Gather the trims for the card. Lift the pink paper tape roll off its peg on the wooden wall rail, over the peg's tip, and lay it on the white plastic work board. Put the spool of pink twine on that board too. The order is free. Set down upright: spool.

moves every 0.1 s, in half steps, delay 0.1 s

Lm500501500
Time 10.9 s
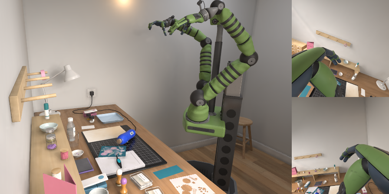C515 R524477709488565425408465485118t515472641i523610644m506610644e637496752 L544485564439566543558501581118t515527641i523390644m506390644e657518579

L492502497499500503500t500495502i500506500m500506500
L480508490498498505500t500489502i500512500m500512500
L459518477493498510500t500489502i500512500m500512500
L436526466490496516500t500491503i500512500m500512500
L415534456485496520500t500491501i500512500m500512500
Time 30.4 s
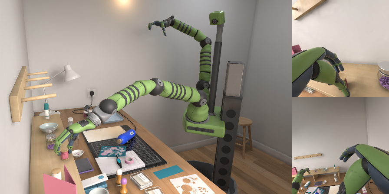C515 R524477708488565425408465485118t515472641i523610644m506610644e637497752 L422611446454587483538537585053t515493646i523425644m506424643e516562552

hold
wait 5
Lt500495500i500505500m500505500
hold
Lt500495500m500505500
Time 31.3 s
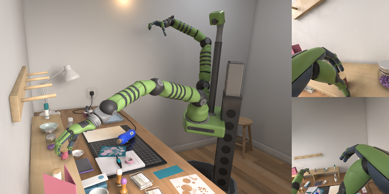C515 R524477708488565425408465485118t515472641i523610644m506610644e637497752 L422611446454587483538537585044t515488646i523429644m506429643e516562552

Lt500495500i500505500m500505500
Lt500495500i500505500m500505500
Lt500495500m500505500
Lt500501500i500499500m500505500
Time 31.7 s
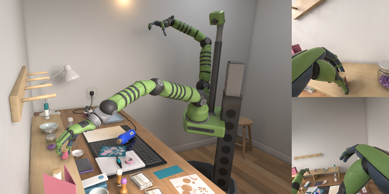C515 R524477708488565425408465485118t515472641i523610644m506610644e637497752 L422611446454587483538537585034t515483647i523433644m506434644e516562552

Lt500499500i500501500m499500500
Lt500494501i499505499m500501500
Lt500488501i499508498m500501499
Lt500486501i499508498m500504499
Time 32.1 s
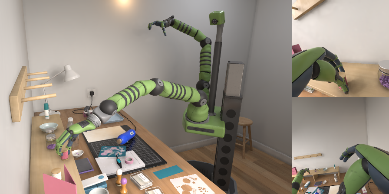C515 R524477708488565425408465485118t515472641i523610644m506610644e637497752 L422611446454587483538537585032t515481647i523433644m506435644e516562552

Lt500489500i499508498m500504498
Lt501491500i499509498m500505498
Li499509497
hold
hold
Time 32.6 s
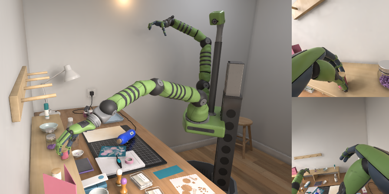C515 R524477708488565425408465485118t515472641i523610644m506610644e637497752 L422611446454587483538537585029t515478647i523434644m506435644e516562552

L503480501
L504462505t501495500i499506499m500504499
L514440520500496500500
L528432540500490500500i499506498
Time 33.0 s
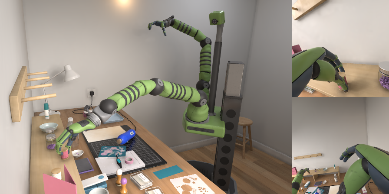C515 R524477708488565425408465485118t515472641i523610644m506610644e637497752 L422608447454587483538537585029t515479647i523434644m506435644e516560553

L543444568500484500500t500494500e496388595
L558468590500480500500t500493500i499507498e503378611
L568492607500476500500t500492500i499508498e510382621
L577508617500474500500t500490500m500504498e514396624
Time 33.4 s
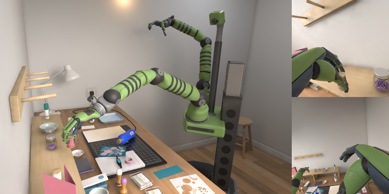C515 R524477708488565425408465485118t515472641i523610644m506610644e637496752 L429600457455587479531537588030t515479647i523434644m506435644e517540569

L577524618499472498500
L577538617501468497500
L571556610501466497500t501491500m500505498
L565568602501466497500i498509497
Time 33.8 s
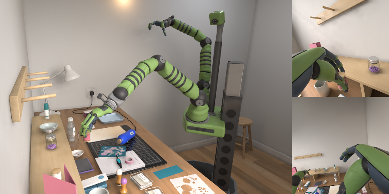C515 R524477708488565425408465485118t515472641i523610644m506610644e637496752 L441605476459587472516537592029t515478647i524434644m506435644e517530591

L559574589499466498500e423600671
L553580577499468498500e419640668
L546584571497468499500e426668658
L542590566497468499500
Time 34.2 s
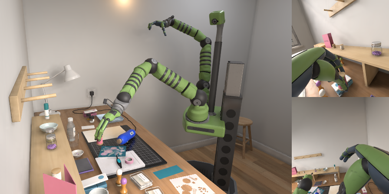C515 R524477709488565425408465485118t515472641i523610644m506610644e637496752 L450617490466587466499536593029t515478647i523434644m506435644e505547617

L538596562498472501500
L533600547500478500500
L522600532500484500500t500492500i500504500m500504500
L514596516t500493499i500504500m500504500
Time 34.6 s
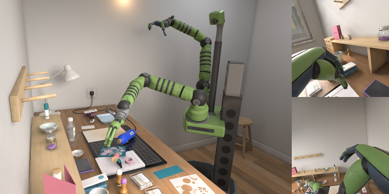C515 R524477709488565425408465485118t515472641i523610644m506610644e637496752 L456633499470587460485537592014t516470647i522443641m506440642e500573633

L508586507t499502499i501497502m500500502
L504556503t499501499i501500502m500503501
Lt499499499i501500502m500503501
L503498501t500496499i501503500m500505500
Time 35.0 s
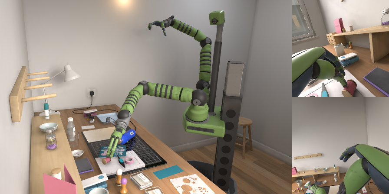C515 R524477709488565425408465485118t515472641i523610644m506610644e637496752 L458645501472587459482537591009t515467646i523443644m506442644e499582634

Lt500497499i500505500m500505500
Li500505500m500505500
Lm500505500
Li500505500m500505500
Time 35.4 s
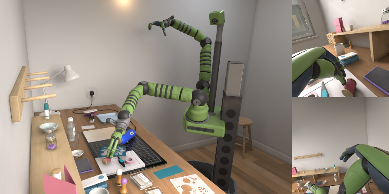C515 R524477709488565425408465485118t515472641i523610644m506610644e637496752 L458646501472587459482537591000t515462645i523448644m506449644e499581634

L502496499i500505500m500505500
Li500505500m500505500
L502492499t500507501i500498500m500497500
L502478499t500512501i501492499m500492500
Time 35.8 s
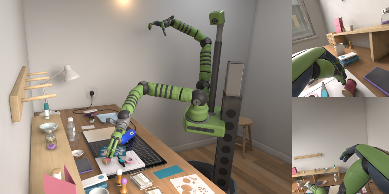C515 R524477709488565425408465485118t515472641i523610644m506610644e637496752 L458645501472587459482537591000t515462645i523452645m506453644e499581634

L503464501499504498500t500517501i501488500m500489500
L501456502497512495500t500518501i500483500m500483500
L503460501496520491500t500519500i499482500m500482500
L503472501495524489500t500516499i499484500m500485500
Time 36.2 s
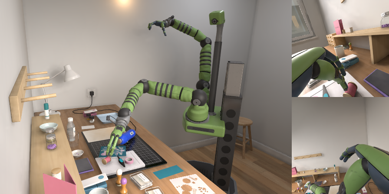C515 R524477709488565425408465485118t515472641i523610644m506610644e637496752 L458641501472587459485538591023t515479647i524440644m506442644e500576634

L504484500493524490500m500489500
L501492502493524490500
L501494502493526490500
L497494504494532487500
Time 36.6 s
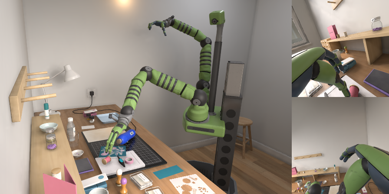C515 R524477709488565425408465485118t515472641i523610644m506610644e637496752 L458638501472587460501542591055t515494646i523424644m506424644e506546618

L499494503492538484500
L499496503492542482500
L499496503492544482500
L499496503492546482500
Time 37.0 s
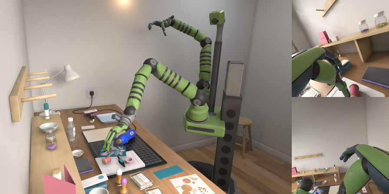C515 R524477709488565425408465485118t515472641i523610644m506610644e637496752 L457637501473588461521545587055t515494646i523424644m506424644e511536607

L501494502492546482500
L501494502492546482500
L502494504492544482500
L502494504492544482500
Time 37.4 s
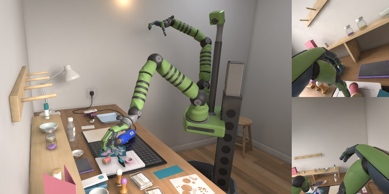C515 R524477708488565425408465485118t515472641i523610644m506610644e637496752 L457637502473589464550545573055t515494646i523424644m506424644e519527592

L500494504492544482500
L501494502492544482500
L501494502492544482500
L501496502490544483500
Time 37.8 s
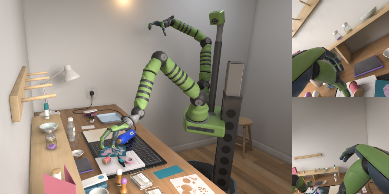C515 R524477708488565425408465485118t515472641i523610644m506610644e637496752 L457636502474590465572542556055t515494646i523424644m506424644e525523583

L501496502490544483500
L499494503492544482500
L501494502491544480500
L501494502491544480500
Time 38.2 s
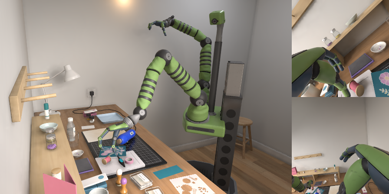C515 R524477708488565425408465485118t515472641i523610644m506610644e637496752 L456636503475591467587537533055t515494646i523424644m506424644e530521575

L502494504492544482500
L502494504492544482500e522498467
L502494504492544482500
L500496504491544480500
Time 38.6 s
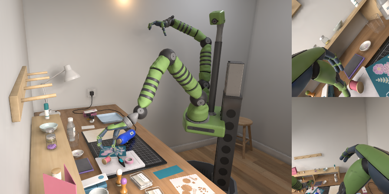C515 R524477708488565425408465485118t515472641i523610644m506610644e637496752 L456636503476591467595529511055t515494646i523424644m506424644e534520570

L499496503491544480500
L500496504491544480500
L501494502490544483500
L502494504490544483500
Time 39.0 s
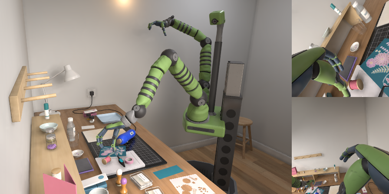C515 R524477708488565425408465485118t515472641i523610644m506610644e637496752 L456635504479592468597516482055t515494646i523424644m506424644e536521566

L502496504492542482500
L502496504492538482500
L502496504492532484500
L502496504495526489500
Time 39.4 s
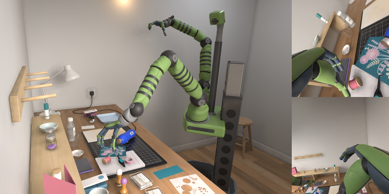C515 R524477708488565425408465485118t515472641i523610644m506610644e637496752 L456635504480593467591505459055t515494646i523424644m506424644e534523565

L501496502497516493500
L501498502498510496500
hold
hold
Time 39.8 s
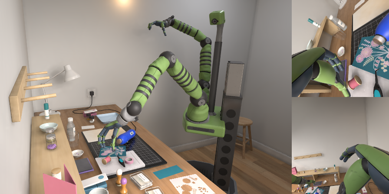C515 R524477708488565425408465485118t515472641i523610644m506610644e637496752 L456635504481593467587500450055t515494646i523424644m506424644e532524566

L503496501
hold
Li500501500m500501500
L502508499500498500500
L499522498
L497544495
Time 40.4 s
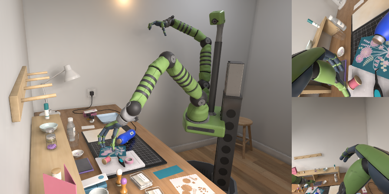C515 R524477708488565425408465485118t515472641i523610644m506610644e637496752 L456636504482593467587500450054t515494646i523425644m506425644e532525565

L498560490500496500500
L499566489
L499562494
L501550497
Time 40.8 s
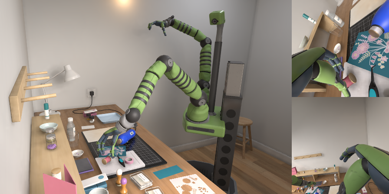C515 R524477708488565425408465485118t515472641i523610644m506610644e637496752 L455647503482593467588500452054t515494646i523425644m506425644e527531563

L502538499
L502524499
hold
hold
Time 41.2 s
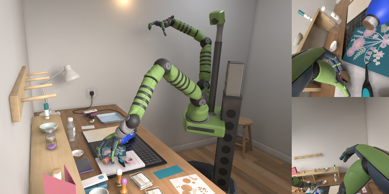C515 R524477708488565425408465485118t515472641i523610644m506610644e637496752 L455652502482593467588500452054t515494646i523425644m506425644e525534561

hold
Lt500498500i500503500m500502500
Lt500495501i500506500m500505500
Lm500505500
Lt500495501i500506500m500505500
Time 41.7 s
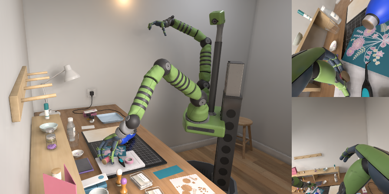C515 R524477708488565425408465485118t515472641i523610644m506610644e637496752 L455652502482593467588500452048t515492646i523429644m506428644e525535561

Lt500496500i500506500m500505500
Li500506500m500505500
Lt500497500i500506500m500505500
Lt500496500i500506500m500505500
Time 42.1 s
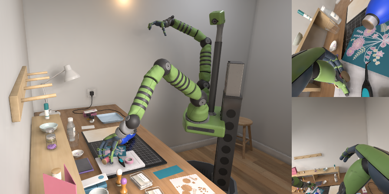C515 R524477708488565425408465485118t515472641i523610644m506610644e637496752 L455652502482593467588500452036t515487647i523437644m506435644e525535561

L503498501t500495500i500506500m500505500
Lt500501500i500501500m500505500
Lm500505500
Lt500496500i499505498m500501499
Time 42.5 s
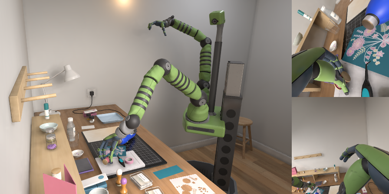C515 R524477708488565425408465485118t515472641i523610644m506610644e637496752 L455652502482593467588500452031t515486646i524439645m506439644e525534561

Lt500489501i499508498
Lt500484501i499510497m500501498
Lm500503499
Li498511496m500504498
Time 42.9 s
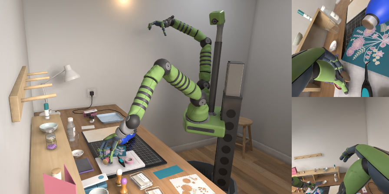C515 R524477708488565425408465485118t515472641i523610644m506610644e637496752 L455652502482593467588500452027t514482647i524440645m506439644e525535561

Lt502489500
hold
hold
hold
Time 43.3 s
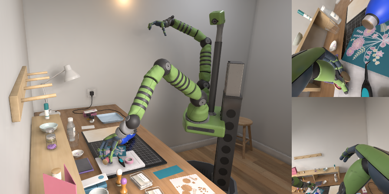C515 R524477708488565425408465485118t515472641i523610644m506610644e637496752 L455652502482593467588500452028t515482647i523440645m506439643e525535561

hold
L501498502
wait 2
L500482500
L500464500
L502434499504498503500
L503418501506494504500
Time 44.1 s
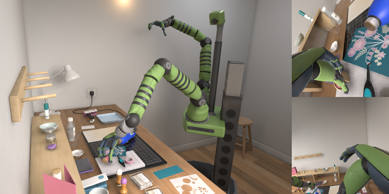C515 R524477708488565425408465485118t515472641i523610644m506610644e637496752 L455648502482593467588500452028t515482647i523440645m506439643e527532562

L505426497517486508500
L505450496527480510500
L506476493534476511500
L505488491537474514500
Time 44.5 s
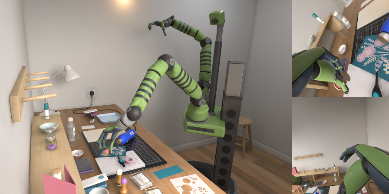C515 R524477708488565425408465485118t515472641i523610644m506610644e637496752 L455639502480595477592510461028t515482647i523440645m506439643e531528562

L507494490537472514500
L507496490537472514500
L507498492537472514500
L507498492535474514500
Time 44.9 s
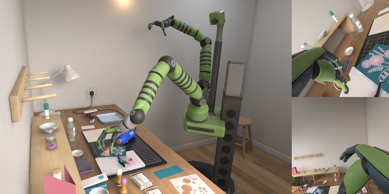C515 R524477708488565425408465485118t515472641i523610644m506610644e637496752 L455638502476597495595523480028t515482647i523440645m506439643e532530558

L507498492535474514500
L507498492535474514500t502489501m500503500
L508500494537472514500
L510500493537472514500
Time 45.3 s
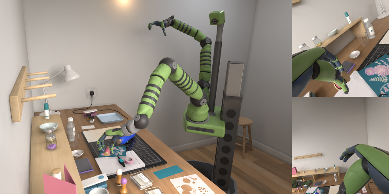C515 R524477708488565425408465485118t515472641i523610644m506610644e637496752 L456638501469595508595531497028t515482647i523440645m506439644e533532554

L510500493537472514500
L510498493535472514500
L508498494535472514500
L508498494535472514500
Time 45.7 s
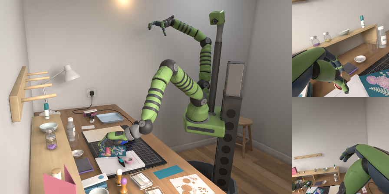C515 R524477708488565425408465485118t515472641i523610644m506610644e637496752 L456638500458588524590537523027t515482647i523440645m506439644e534535550

L508500494537474514500
L511502495537474514500
L509502496537474514500
L511502495535472514500
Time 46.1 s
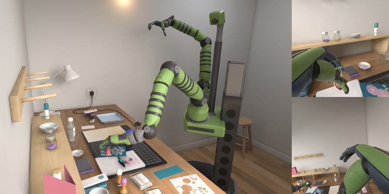C515 R524477708488565425408465485118t515472641i523610644m506610644e637496752 L457638500448578534582536544027t515482647i523440645m506439644e535537547

L507500497535472514500
L509502496535472514500
L508500498537474514500
L510502498537474514500
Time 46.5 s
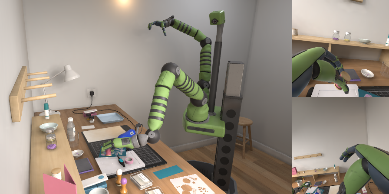C515 R524477708488565425408465485118t515472641i523610644m506610644e637496752 L457638500436565540571531563027t515482647i523440645m506439644e536539544

L510500498537472514500
L509502500537472514500
L511502499537472514500
L509504500535474514500
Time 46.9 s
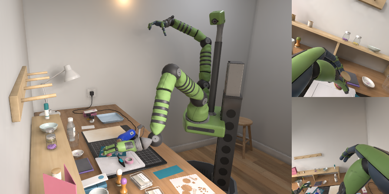C515 R524477708488565425408465485118t515472641i523610644m506610644e637496752 L458638499426553542559521578027t515482647i523440645m506439644e537539543

L508518498533476513500
L506536499529478511500
L504558500520484506500e478548486
L503566501
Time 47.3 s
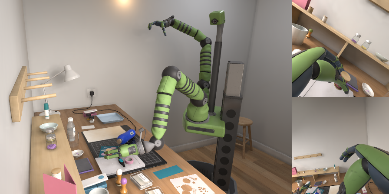C515 R524477708488565425408465485118t515472641i523610644m506610644e637496752 L458643499417539540546508588027t515482647i523440645m506439644e536544540

L503560501
L503544501
L503524501
hold
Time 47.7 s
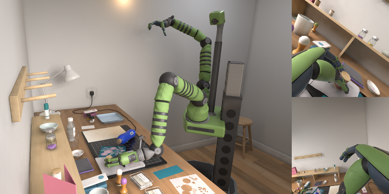C515 R524477708488565425408465485118t515472641i523610644m506610644e637496752 L458651499416538539545507589027t515482647i523440645m506439644e534550539

L503502501
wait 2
L503500501t500495500i499505498m500502499
L503498501t499500500i500501500m500501500
Lt500501500i500499500m500499500
L503496501t500501500i500498500m500498500
L503494501t500502500i500498500m500497500
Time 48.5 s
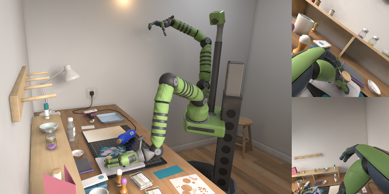C515 R524477708488565425408465485118t515472641i523610644m506610644e637496752 L458652499416538539545507589031t516484647i524439645m506438645e533551538

L501490502t500503500i500497500m500497500
L501478502t500509499i499489499m500490499
L504460503t499514498i499485499m500486499
L506432504499500498500t499517497i500482499m500484499
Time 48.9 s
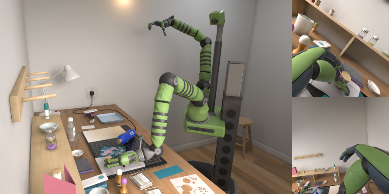C515 R524477708488565425408465485118t515472641i523610644m506610644e637496752 L458650499416538539545507589043t516490646i523431644m506431644e534549539

L511410510497500493500t499518497i500483500m500483500
L523396520491500480500t500516500i500483500m500482500
L535394532486500469500t501513500i500485500m500483500
L542404538483502464500t500510499
